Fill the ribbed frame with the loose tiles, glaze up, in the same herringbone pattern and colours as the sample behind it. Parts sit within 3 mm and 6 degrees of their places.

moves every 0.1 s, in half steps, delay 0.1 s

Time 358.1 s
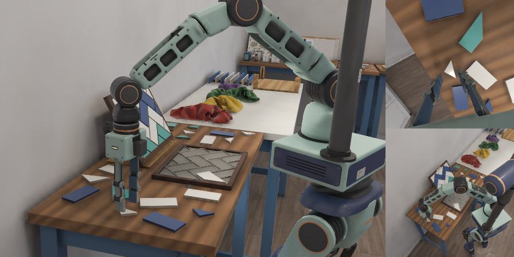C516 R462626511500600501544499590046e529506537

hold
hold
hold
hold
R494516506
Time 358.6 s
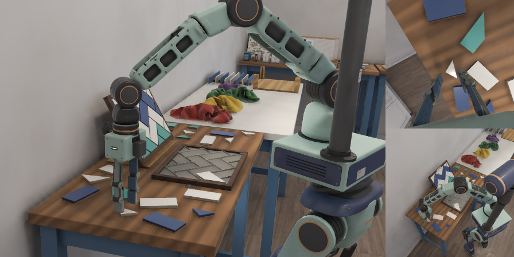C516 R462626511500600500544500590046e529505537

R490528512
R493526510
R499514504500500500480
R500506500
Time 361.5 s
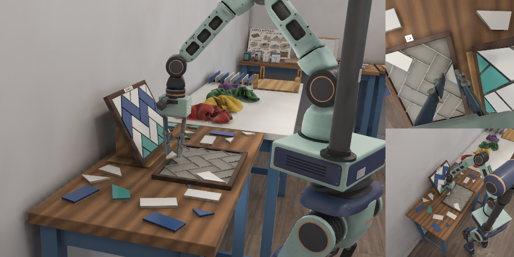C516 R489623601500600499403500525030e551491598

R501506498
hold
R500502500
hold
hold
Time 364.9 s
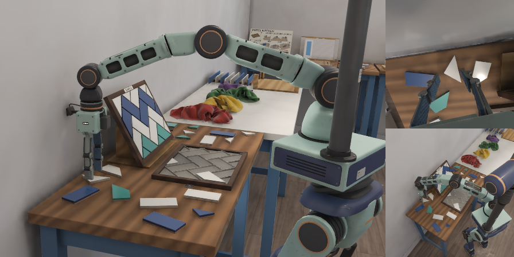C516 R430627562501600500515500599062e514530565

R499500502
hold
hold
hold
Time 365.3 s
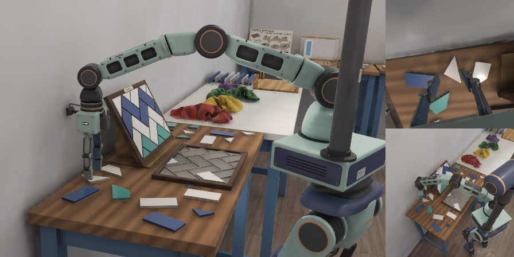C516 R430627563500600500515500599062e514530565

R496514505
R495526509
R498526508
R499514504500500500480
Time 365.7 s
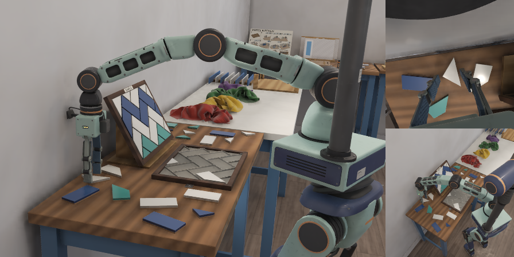C516 R430631564500600500515500599062e513533565

R500506500
hold
hold
R500496500
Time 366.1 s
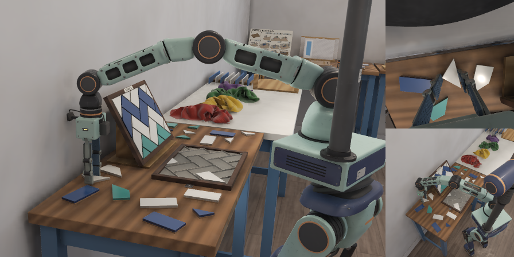C516 R430632564500600500515500599046e513533565

R504480501500502500500
R512462502500506500494
R541454511500520500500
R572456519500534500500
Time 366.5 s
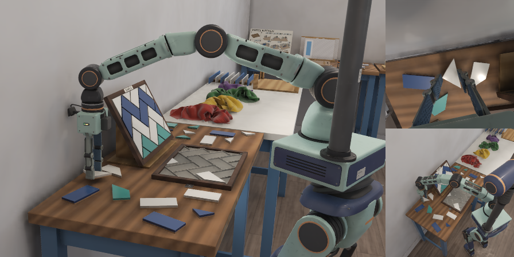C516 R433625565500600500522500598046e516524566

R597468525500544500500
R609484527499550497500
R616498531499552496500
R616500531499552496500
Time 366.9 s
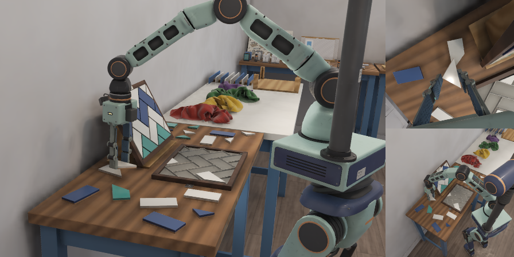C516 R456621571499600500555501584046e529501567

R611500527501552498500
R607502526501550498500
R589502522499542496500
R568504518499532496500
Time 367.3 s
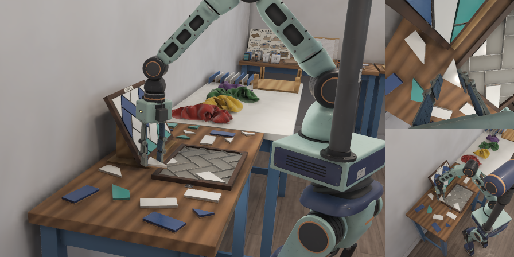C516 R478621577499600500581501558046e541489567

R541510511501518498500
R520514504501508498500
R508514502
R500512500
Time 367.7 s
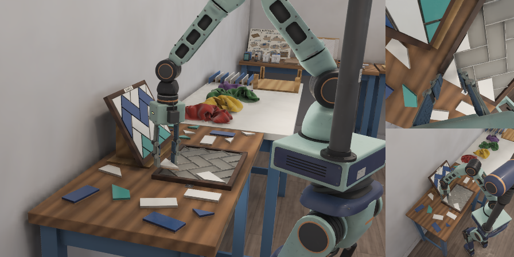C516 R484624578500600500586500550046e542488567

R500506500
R500502500
R500502500
hold
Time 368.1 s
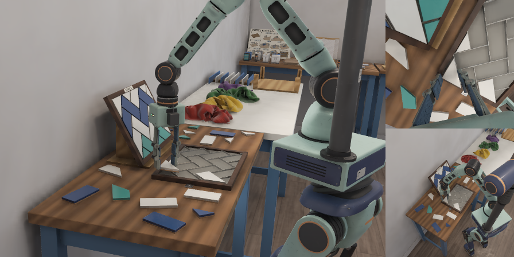C516 R484625578500600500586500551046e541488567

hold
hold
R499506502
R499512504
R499514504
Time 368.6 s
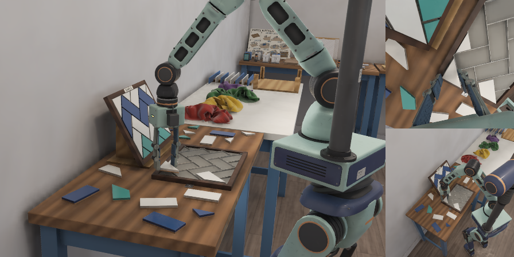C516 R484626579500600500586500551046e540489567

R500512500
R500510500
R500508500500500500510
R500504500500500500509
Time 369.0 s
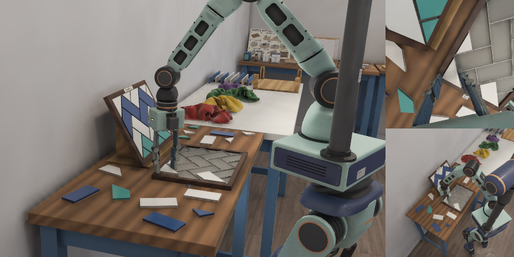C516 R484628579500600500586500551048e539491567

hold
hold
R500498500
R496482499
R486466498500502500460
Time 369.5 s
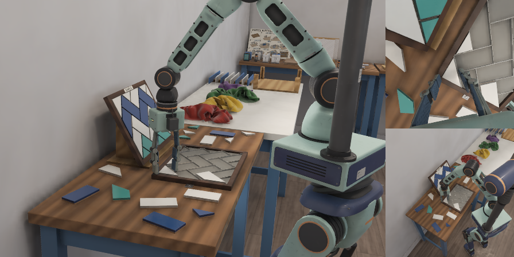C516 R484627579500600500586500551055e540490567

R454468494500504500460
R420480489500508500464
R394492485500510500500
R378498480500512500500
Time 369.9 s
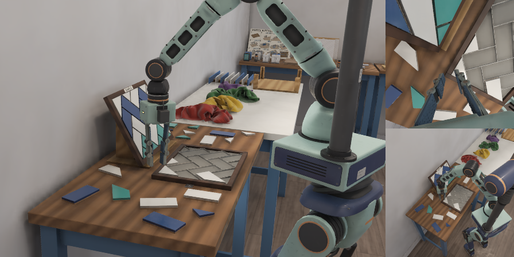C516 R471622577500600500588500547017e534495565

R375500479499512502500
R380502481499512502500
R400502485499510502500
R421506490499508502500
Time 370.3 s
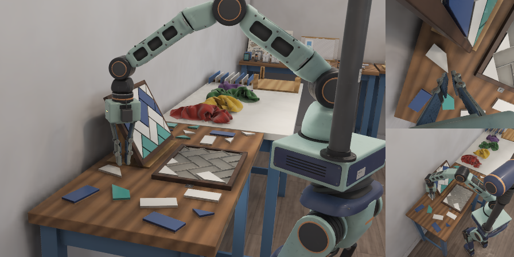C516 R443622572501600500592499538013e521513563

R453506495
R475508498501502503500
R493508510508500507500
R503510524518500510500
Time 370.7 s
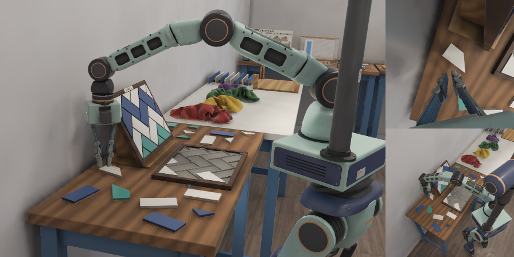C516 R437624572500600501593499536013e518519562

R509512538530500512500
R509514549536500513500
R509514549528500511500
R509510543515500507500
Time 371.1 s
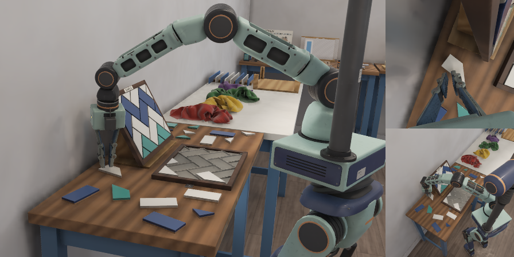C516 R438626581491597522593500536013e520515554

R507508530
R503506516
R500508506
R499512502
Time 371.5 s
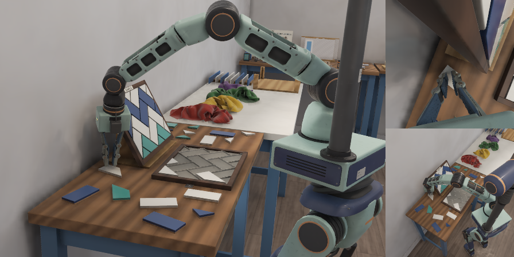C516 R439628586490596525593501536013e520515555

R500512500
R500508500
R500506500
R500508500
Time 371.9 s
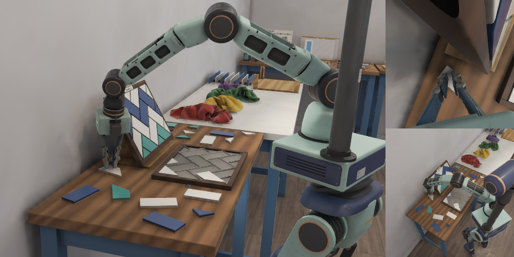C516 R439630586490596525593500536013e520516555

hold
hold
R499508496
R499508491
R497508484
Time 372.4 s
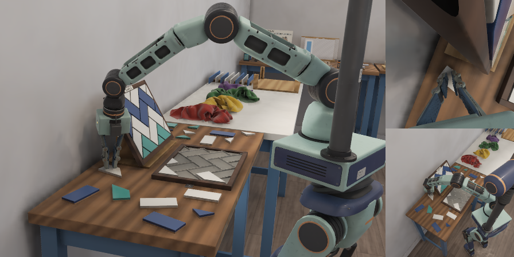C516 R439630586490596526593500536014e520516554

R495508477
R496508480
R496508480
R496508480
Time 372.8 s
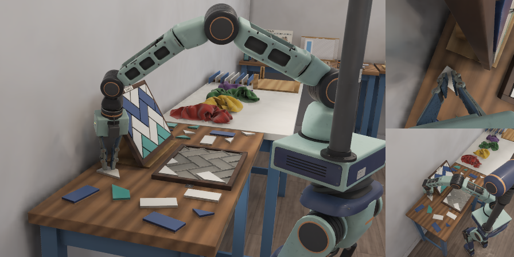C516 R438630582490596526593500536013e519517552

R495508482
R497508484
R500508487
hold
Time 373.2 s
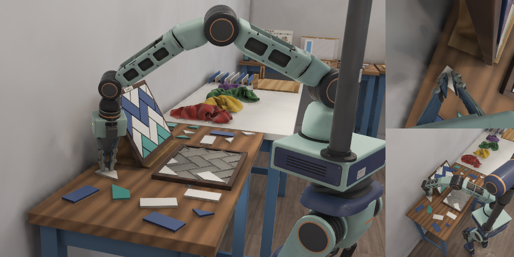C516 R437630580490596526593500536013e519517551

R500506494
R499496496
R501484496496500499500
R503474497485500495500
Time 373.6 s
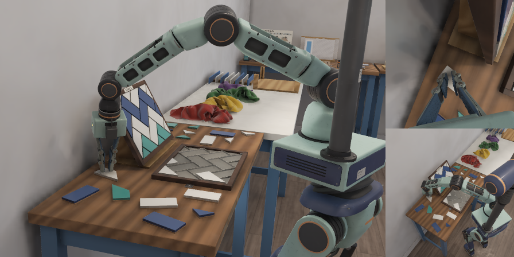C516 R437628579490596525593500537013e520516551

R502470494472500489500
R501472496466498487500
R501478496466490487540
R500492500480468491540
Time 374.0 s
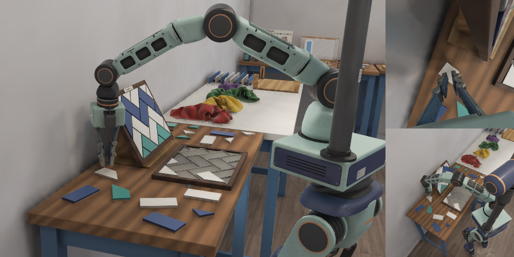C516 R438623578497600506593500538013e519517564

R499510504493446496540
R499520502500430500539
R497518503499426502500
R499514504500442500500
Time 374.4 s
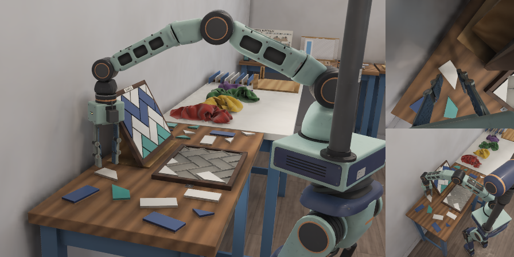C516 R438626578500600500563500578063e518520570

R499508502500468500500
R500504500
hold
R500500500500500500500
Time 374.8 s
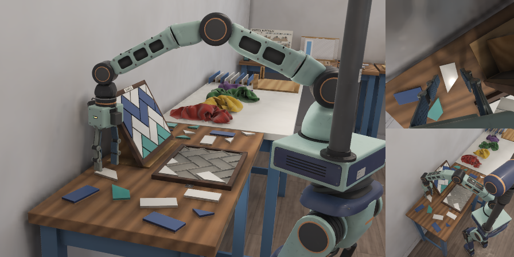C516 R438627579500600500551500586063e518521571

hold
R500500500
hold
R501502498
R503514497
R506524496
R503524497
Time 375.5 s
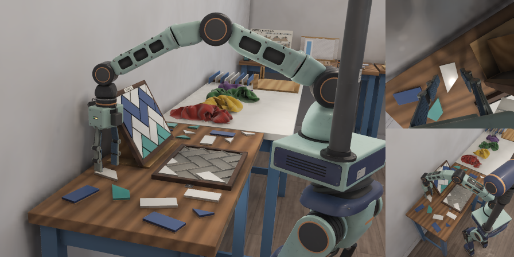C516 R438629578500600500551500586063e517522571

R503516499500500500480
hold
R500502500
hold
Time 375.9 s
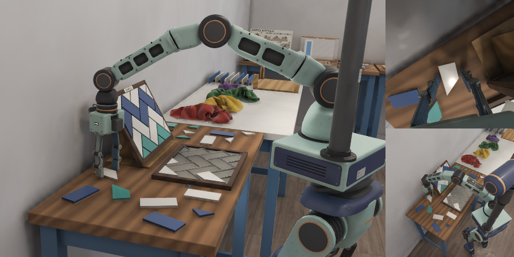C516 R439632578500600500551500586051e517522571

hold
hold
R500498500500500500493
R503482499500498500504
R509462497500492500500
